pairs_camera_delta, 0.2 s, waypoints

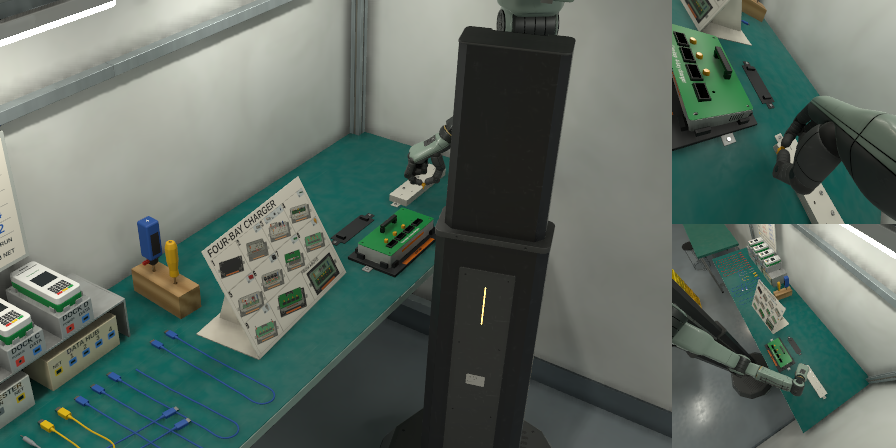R 263 -120 2731, -1 84 54, -100 -2 1, 0, tips 22 42 129, 25 66 131, 8 53 79, -14 51 70. Base. Camera 1428, 0 -85 -53

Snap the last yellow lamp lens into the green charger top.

position x=-16 y=+28 z=-43 rotation rx=-1.0 ry=-16.0 rz=-9.4 thumb thumb_x=+1 thumb_y=+4 thumb_z=-2 index index_x=+0 index_y=-4 index_z=-2 middle middle_x=+0 middle_y=+0 middle_z=+0 ring ring_x=+0 ring_y=+0 ring_z=+0 | base forward=+0 left=+0 turn_left=+0.0
